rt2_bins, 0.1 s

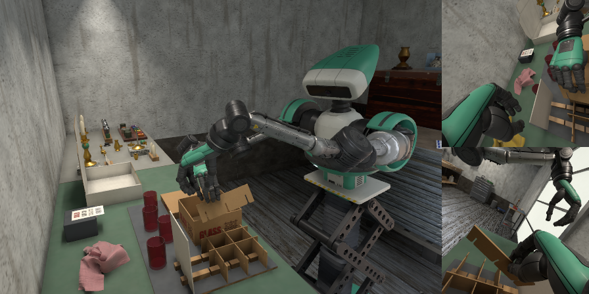R 584 -6 223, -9 44 -89, 21 88 42, 0, tips 15 39 125, 21 54 126, 4 54 125, -13 49 122, -28 50 109. L 692 118 330, -1 -2 -100, -65 76 -1, 15, tips 15 -32 124, 22 -62 126, 4 -62 126, -13 -62 121, -28 -64 109. Base. Camera 975 748 651, -46 -84 -29, -87 49 -2

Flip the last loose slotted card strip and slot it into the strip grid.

0 127 141 119 117 122 134 255 128 128 128 128 128 128 128 128 128 128 128 128 128 128 128 128 128 128 128 128 128 215 128 128 128 128 128 128 128 128 128 128 128 128 128 128 128 128 128 128
